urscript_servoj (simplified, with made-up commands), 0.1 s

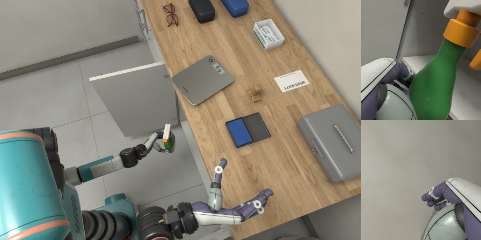R joints 63 23 -27 137 4 -98 134, 540 -104 1260, 79 61 8, 61 -78 -14, 93, tips 15 -10 122, 21 103 119, 4 105 123, -13 105 119, -28 101 98. L joints -18 -1 4 104 -43 -23 118, 439 260 632, 79 -29 -54, -34 -94 0, 74, tips 15 -7 123, 20 -97 121, 4 -95 123, -13 -89 119, -28 -88 104. Torso joints 337. Camera 385 -170 1807, 11 41 -91, 95 -32 -3
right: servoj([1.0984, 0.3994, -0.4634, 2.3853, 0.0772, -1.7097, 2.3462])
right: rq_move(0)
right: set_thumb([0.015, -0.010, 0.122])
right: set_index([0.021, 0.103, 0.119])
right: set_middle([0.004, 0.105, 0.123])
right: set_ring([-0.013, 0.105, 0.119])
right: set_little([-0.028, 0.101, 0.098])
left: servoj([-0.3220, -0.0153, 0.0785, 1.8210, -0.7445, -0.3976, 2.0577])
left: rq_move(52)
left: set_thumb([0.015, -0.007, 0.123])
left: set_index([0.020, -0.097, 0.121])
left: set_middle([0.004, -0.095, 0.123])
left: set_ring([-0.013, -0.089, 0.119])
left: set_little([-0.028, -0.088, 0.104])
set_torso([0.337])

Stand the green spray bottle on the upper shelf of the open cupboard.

right: servoj([1.1806, 0.3814, -0.4496, 2.3699, 0.1094, -1.7575, 2.3323])
left: servoj([-0.3201, -0.0642, 0.1144, 1.8604, -0.6734, -0.3874, 1.9439])
left: rq_move(94)
left: set_thumb([0.019, -0.055, 0.106])
left: set_index([0.020, -0.072, 0.123])
left: set_middle([0.005, -0.070, 0.121])
left: set_ring([-0.012, -0.084, 0.119])
set_torso([0.315])
